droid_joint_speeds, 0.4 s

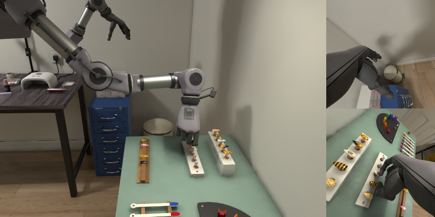R joints 32 25 55 2 -98 107, 499 -550 863, 12 26 -96, -52 -81 -28, 8, tips 15 30 109, 22 63 109, 5 43 74, -11 40 66, -27 38 60. L joints 32 18 117 -161 111 -171, 523 215 1115, 0 0 -100, -100 0 0, 96, tips 15 12 123, 26 -105 124, 5 -106 125, -16 -106 122, -40 -102 103. Torso joints 592. Base. Camera 36 -1140 1331, 46 78 -42, 87 -50 2

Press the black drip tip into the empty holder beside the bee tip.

[-0.10, -0.02, 0.17, -0.04, -0.07, 0.00, 0.92, 0.000, 0.000, 0.000, 0.000, 0.000, 0.000, 0.000, 0.000, 0.000, 0.000, 0.000, 0.000, 0.000, 0.000, 0.000, 0.00, 0.01, 0.00, 0.01, 0.00, 0.00, 0.00, 0.000, 0.000, 0.000, 0.000, 0.000, 0.000, 0.000, 0.000, 0.000, 0.000, 0.000, 0.000, 0.000, 0.000, 0.000, 0.000, 0.000, 0.000, 0.000]
